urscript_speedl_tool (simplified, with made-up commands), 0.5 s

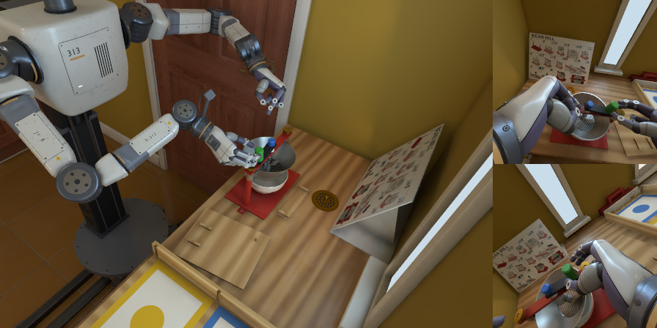R 66 626 713, 85 44 28, 27 10 -96, 37, tips 15 21 124, 24 73 125, 6 73 125, -10 40 66, -21 39 59. L 114 574 847, -12 73 -67, -98 3 21, 0, tips 22 -43 81, 18 -46 124, 6 -44 74, -10 -40 66, -22 -39 60. Base. Camera 1686, 5 69 72, 100 -8 0

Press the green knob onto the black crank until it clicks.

right: speedl(in_tool([-0.019, 0.065, -0.175, 0.15, -0.16, -0.17]), a=5)
right: rq_move(155)
right: set_thumb([0.000, 0.000, 0.000])
right: set_index([0.000, 0.000, 0.000])
right: set_middle([0.000, 0.000, 0.000])
right: set_ring([0.000, 0.000, 0.000])
right: set_little([0.000, 0.000, 0.000])
left: speedl(in_tool([0.073, -0.001, 0.084, -0.14, -0.62, 0.29]), a=5)
left: rq_move(255)
left: set_thumb([-0.002, 0.000, 0.000])
left: set_index([0.000, 0.000, 0.000])
left: set_middle([0.000, 0.000, 0.000])
left: set_ring([0.000, 0.000, 0.000])
left: set_little([0.000, 0.000, 0.000])
set_base([0.000, 0.000, 0.000])
